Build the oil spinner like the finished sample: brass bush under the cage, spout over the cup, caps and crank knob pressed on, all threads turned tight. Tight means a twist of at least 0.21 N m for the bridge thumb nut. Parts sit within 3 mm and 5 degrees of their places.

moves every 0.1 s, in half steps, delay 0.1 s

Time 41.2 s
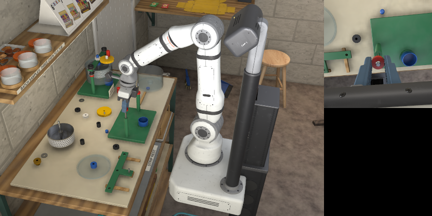C537 R462747572488599503522500597022e540637540

hold
R502510499
R502520499
R502534499
R502540499
R502538499
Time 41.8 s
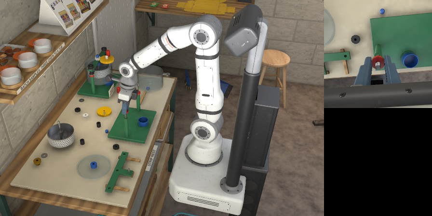C537 R462751572488599503522500597022e538637541

R502530499
R502518499
R500510500
hold
hold
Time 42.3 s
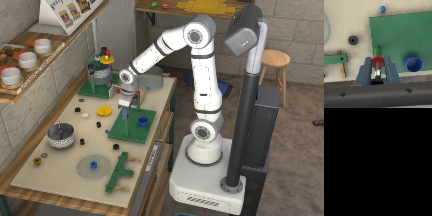C537 R462757572488599503522500597022e534638543

hold
R500500500500500500523
hold
hold
R502498499
hold
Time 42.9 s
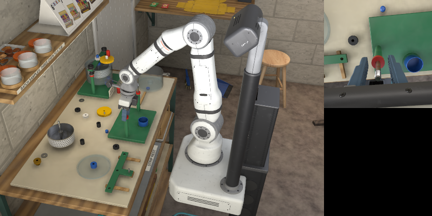C537 R462758572488599503522500597040e533638543

hold
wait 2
R500492500
R500480500
R500456500
R500432500
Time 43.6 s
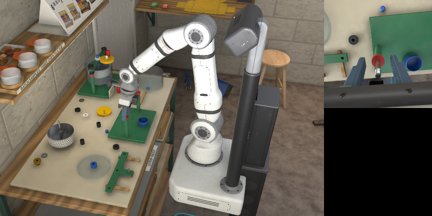C537 R462756572488599503522500597045e535638543

R502420506500502500500
R504424515500504500500
R509444539499512498500
R517466572499522498500
R523486602499530496500
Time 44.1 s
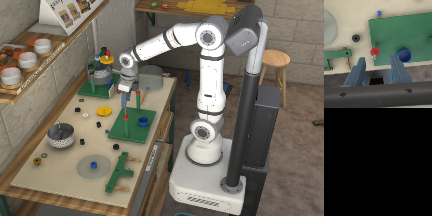C537 R463739575488599503526500597045e544637539

R527496621499536496500
R529502629499538496500
R530504633499540496500
R531504635499540496500
R530506633499540496500
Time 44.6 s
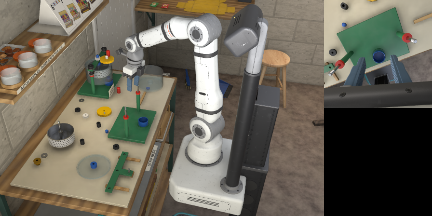C537 R469737605492600504553501585045e537638547

R530514631499538496500
R530522631499538496500
R529532629499536496500
R530542627499536498500
R530548625499536498500
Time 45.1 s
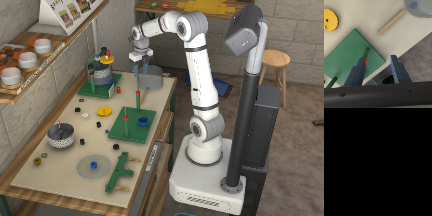C537 R477741637497600503578501562045e528643566

R527550623498538499500
R525550624498538499500
R525550624498536499500
R525548616499534498500
R523544602499530498500
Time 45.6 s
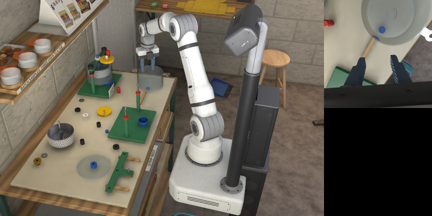C537 R484753668499600501594501535045e522656591

R517534580499524498500
R512522555500516500500
R506512529500510500500
hold
hold
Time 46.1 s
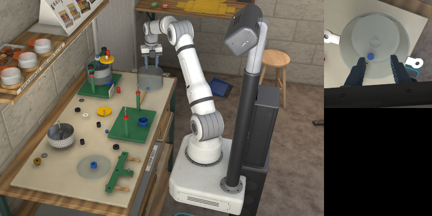C537 R488761686500600500599500516045e521669605

hold
R496510501
R490522503
R489544505500498500500
R491560505
